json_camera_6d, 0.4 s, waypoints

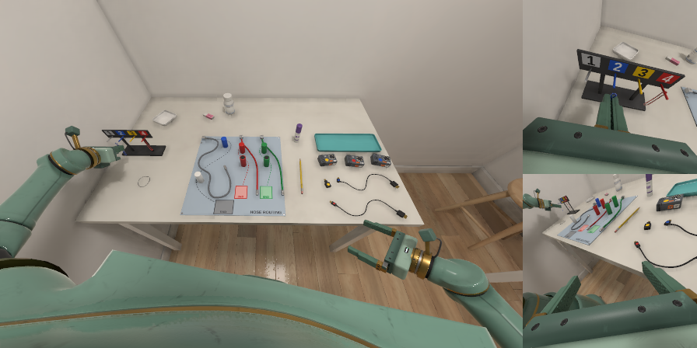R 301 189 528, -69 -23 69, 70 -48 54, 110. L -558 -101 684, 0 -36 93, 100 1 0, 1. Base. Camera 602, 0 -56 -83
{"right": {"position": [0.301, 0.189, 0.528], "rotation": [-0.205, -0.846, -0.492, 0.695, -0.480, 0.535], "gripper": 0.110}, "left": {"position": [-0.558, -0.101, 0.684], "rotation": [0.010, -0.934, -0.357, 1.000, 0.009, 0.004], "gripper": 0.001}, "base": [0.000, 0.000, 0.000]}

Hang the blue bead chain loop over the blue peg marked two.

{"right": {"position": [0.301, 0.189, 0.528], "rotation": [-0.205, -0.846, -0.492, 0.695, -0.480, 0.535], "gripper": 0.110}, "left": {"position": [-0.558, -0.103, 0.687], "rotation": [0.010, -0.934, -0.357, 1.000, 0.009, 0.005], "gripper": 0.000}, "base": [0.000, 0.000, 0.000]}
